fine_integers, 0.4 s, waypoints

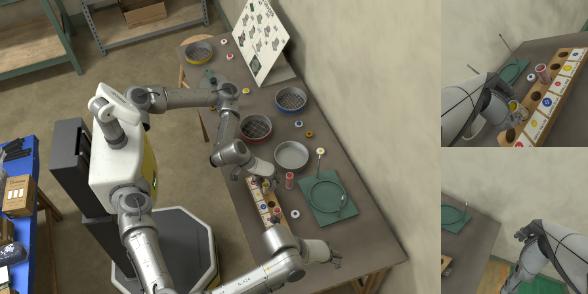R 622 -451 302, 0 0 -100, 100 0 0, 104, tips 9 -10 133, 25 112 135, 7 113 135, -11 113 131. L 540 -51 78, 1 -2 -100, -97 23 -1, 20, tips 16 -32 134, 26 -68 135, 6 -68 135, -11 -47 60. Base. Camera 428 -920 1597, -2 58 -81, 99 -10 -10
62214,-45097,30213,-22203,-22206,25,10370,876,-997,13307,2488,11225,13492,651,11268,13535,-1137,11308,13135,54000,-5121,7773,19447,-24626,330,1987,1553,-3187,13364,2551,-6805,13516,649,-6783,13504,-1073,-4699,6000,0,0,0

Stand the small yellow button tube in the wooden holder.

62253,-45057,30220,-22213,-22216,24,10370,877,-993,13308,2491,11221,13493,655,11266,13535,-1140,11305,13136,54017,-5085,7670,19453,-24630,285,2706,1517,-2783,13392,2561,-7187,13530,647,-7152,13520,-1071,-4637,6039,39,-77,1
